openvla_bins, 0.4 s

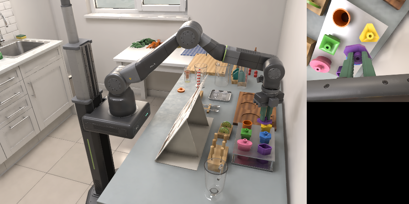R 488 67 1169, 6 86 50, 97 -16 17, 15. Base. Camera 1685, -6 -86 -50

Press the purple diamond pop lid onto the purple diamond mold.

111 165 73 128 137 134 0 128 128 128
